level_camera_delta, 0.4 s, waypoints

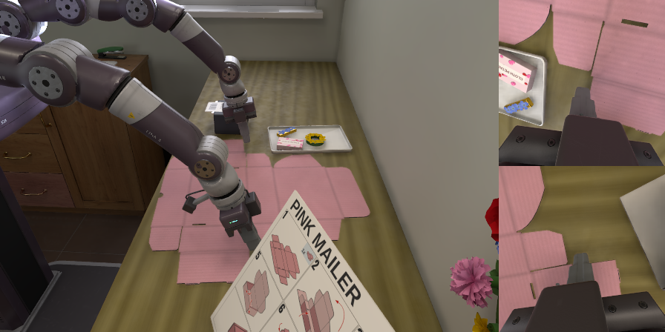R 6 555 521, 36 93 -4, 3 -5 -100, 0. L -13 559 969, 21 98 0, -98 21 -4, 0. Base. Camera 1383, 0 57 82, 100 1 0

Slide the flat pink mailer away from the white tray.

R509529488499500499500 L507528510500500500501 B500500500
